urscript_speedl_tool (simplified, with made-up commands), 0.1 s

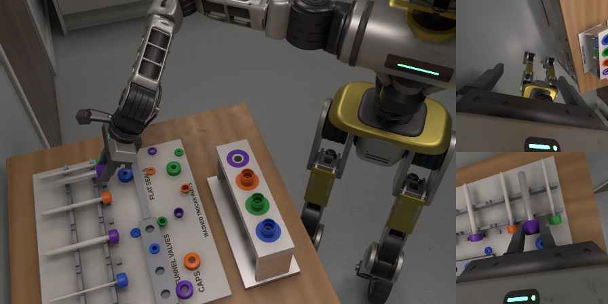R -278 843 612, -48 87 -15, -29 1 96, 29. L 414 528 418, 0 100 0, -93 0 37, 110. Base. Camera 910, 0 79 62, 100 0 0

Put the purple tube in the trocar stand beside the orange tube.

right: speedl(in_tool([-0.027, -0.030, -0.141, 0.05, -0.62, 0.30]), a=5)
right: rq_move(255)
left: speedl(in_tool([0.000, 0.000, 0.000, 0.00, 0.00, 0.00]), a=5)
left: rq_move(0)
set_base([0.000, 0.000, 0.00])
